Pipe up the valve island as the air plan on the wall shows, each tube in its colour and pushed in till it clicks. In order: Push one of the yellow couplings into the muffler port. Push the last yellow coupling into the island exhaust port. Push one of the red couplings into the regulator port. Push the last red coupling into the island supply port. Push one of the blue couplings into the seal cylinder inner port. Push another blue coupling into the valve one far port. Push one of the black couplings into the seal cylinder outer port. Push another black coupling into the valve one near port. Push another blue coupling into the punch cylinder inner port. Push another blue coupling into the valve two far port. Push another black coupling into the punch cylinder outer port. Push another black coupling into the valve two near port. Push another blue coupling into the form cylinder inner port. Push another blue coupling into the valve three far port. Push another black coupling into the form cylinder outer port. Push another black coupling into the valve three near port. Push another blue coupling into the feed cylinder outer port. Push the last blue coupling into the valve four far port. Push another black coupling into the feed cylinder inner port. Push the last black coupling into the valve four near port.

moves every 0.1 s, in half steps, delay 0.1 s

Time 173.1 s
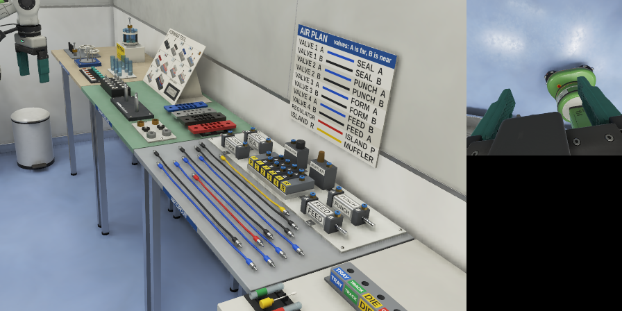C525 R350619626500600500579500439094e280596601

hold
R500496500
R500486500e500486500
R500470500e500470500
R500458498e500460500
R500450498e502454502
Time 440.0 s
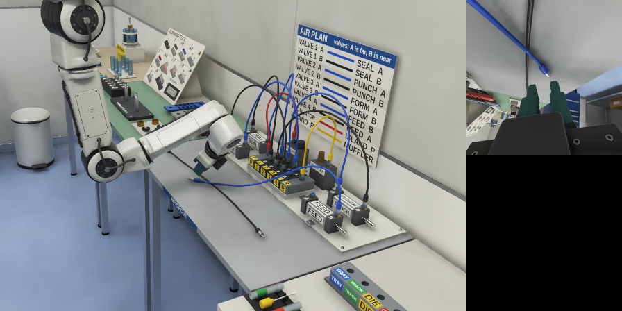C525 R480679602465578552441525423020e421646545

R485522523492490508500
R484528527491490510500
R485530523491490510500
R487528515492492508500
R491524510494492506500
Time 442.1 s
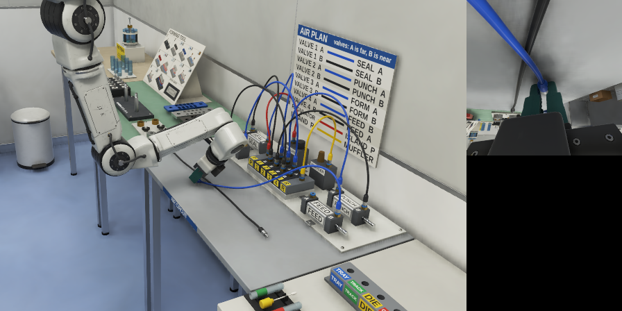C525 R476690609452578540449512415012e426645552

hold
hold
R502476498502500494500
R504452496507500484500
R512440495512496473500
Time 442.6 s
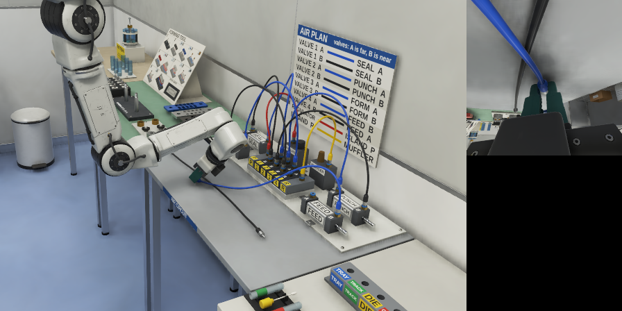C525 R476687609455579541449515415012e424645550

R518440493514492465500
R527442492515490457500
R531450488515490453500
R535456488513490451500
R539462486511492451500
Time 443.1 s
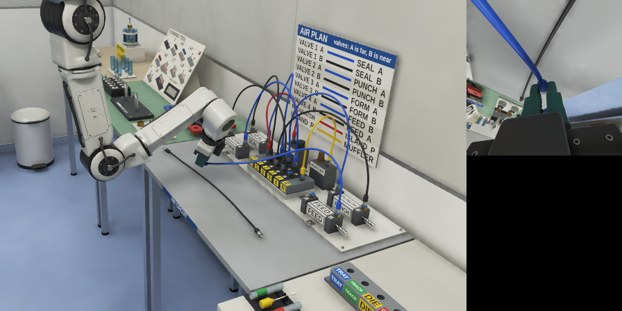C525 R483673606482585549466542416012e418647544

R545466485509494448500
R549470483507494448500
R551474483505492448500
R555476483501492448500
R561480480497492448500
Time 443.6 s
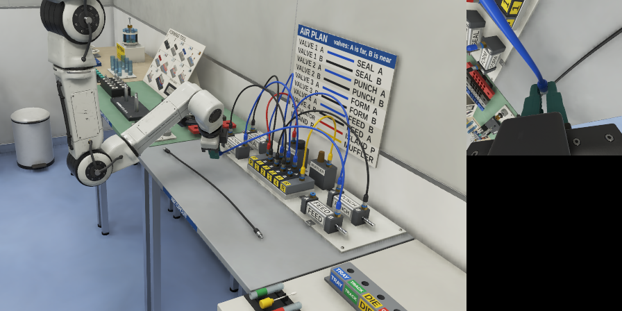C525 R495664602518582555496556418012e412647538

R565484478493492447500
R569490478489492449500
R573494478483490451500
R581498481479488453500
R589502483475488456500
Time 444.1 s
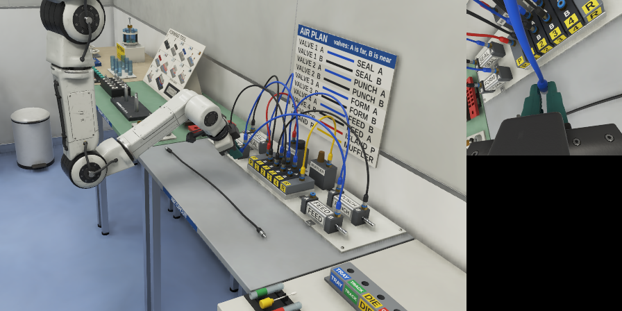C525 R514661597549571550528542414012e412647538

R603506492470490460500
R616508505470492462500
R621510521474492470500
R618512533479492479500
R604514538485496485500
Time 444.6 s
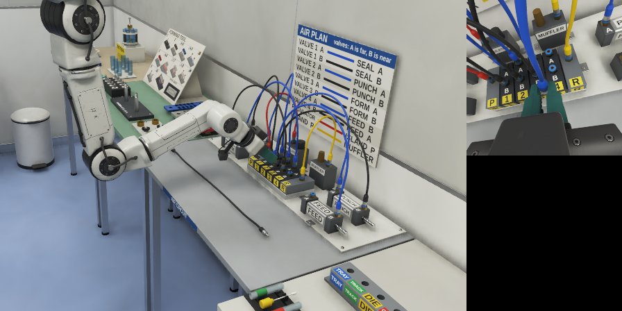C525 R543664598567563540545508411012e428644552

R586518537489498491500
R560520530494498496500
R541522518
R519514509500500500500
R506504504
